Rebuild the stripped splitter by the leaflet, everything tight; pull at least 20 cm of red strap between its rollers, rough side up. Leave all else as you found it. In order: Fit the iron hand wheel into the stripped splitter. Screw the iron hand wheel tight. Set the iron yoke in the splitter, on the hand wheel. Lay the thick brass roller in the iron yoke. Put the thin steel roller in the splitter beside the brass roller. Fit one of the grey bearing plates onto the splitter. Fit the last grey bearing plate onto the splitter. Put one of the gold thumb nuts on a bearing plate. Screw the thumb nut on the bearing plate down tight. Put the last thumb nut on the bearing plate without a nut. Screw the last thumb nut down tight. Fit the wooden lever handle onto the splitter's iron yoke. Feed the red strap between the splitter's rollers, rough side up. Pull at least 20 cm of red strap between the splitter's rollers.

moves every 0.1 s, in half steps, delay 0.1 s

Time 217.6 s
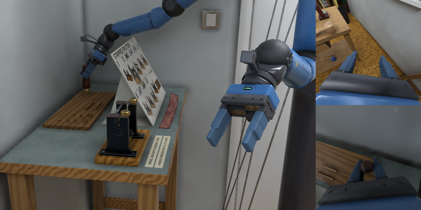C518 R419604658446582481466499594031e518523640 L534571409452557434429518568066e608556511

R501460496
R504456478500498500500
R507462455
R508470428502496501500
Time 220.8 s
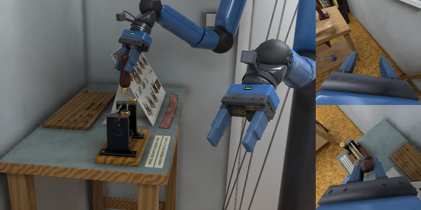C518 R475569542463582456421498562031e562553601 L534571409452557434429518568066e608556511

R506518500
R500512500
hold
hold
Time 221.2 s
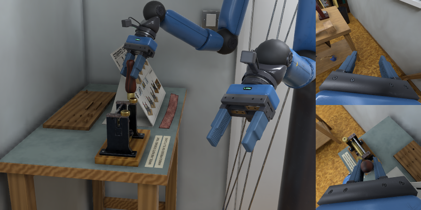C518 R478573542466582454419499559031e565554603 L534571409452557434429518568066e608556511

hold
hold
hold
hold
R501506502
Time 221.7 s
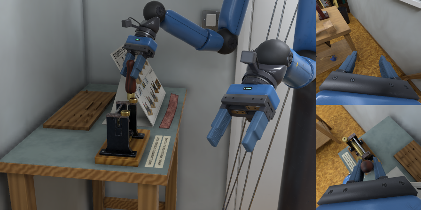C518 R478574542465582454419499559031e565554603 L534571409452557434429518568066e608556511

R501514502
R500516500
R500512500
R502508501
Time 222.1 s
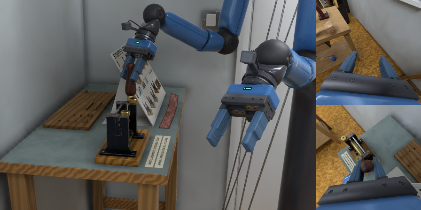C518 R478576542466582454419499559031e566554604 L534571409452557434429518568066e608556511

hold
hold
R500498500499500498500
hold
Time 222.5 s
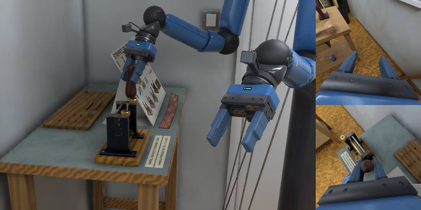C518 R478577542465582454419499559030e566554604 L534571409452557434429518568066e608556511

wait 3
R501498502
hold
hold
R502512501
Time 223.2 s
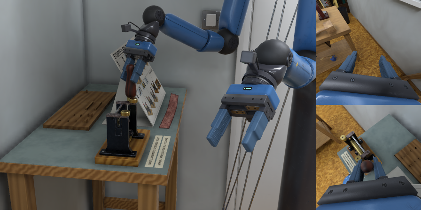C518 R478577542466582453419500559030e566554604 L534571409452557434429518568066e608556511

R502526501
R502528501
R500524500
R500522500
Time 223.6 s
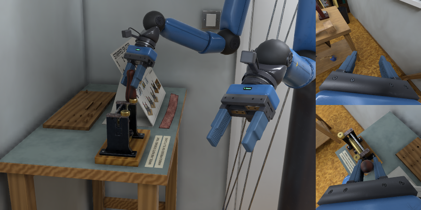C518 R478582542466582453419500559031e567555604 L534571409452557434429518568066e608556511

R502526501
hold
R501524502
hold
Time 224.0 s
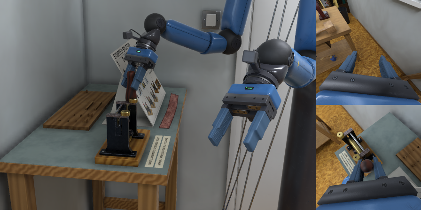C518 R478583542465581453419499559030e568555605 L534571409452557434429518568066e608556511

hold
R501512502
R501504502
R500498500
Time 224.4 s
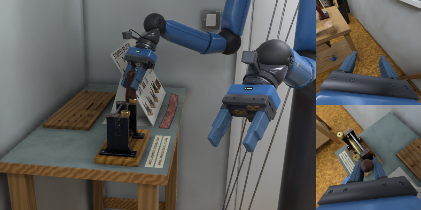C518 R478583542465581453419500559030e568555605 L534571409452557434429518568066e608556511

R501496502
hold
R502496501
hold
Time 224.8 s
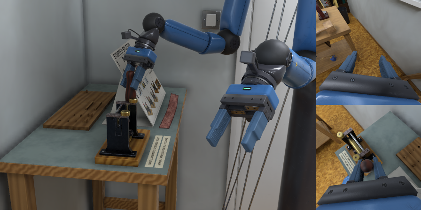C518 R478583542466581453419500559030e568555605 L534571409452557434429518568066e608556511

hold
R501498502
R501500502500500500521
hold
hold
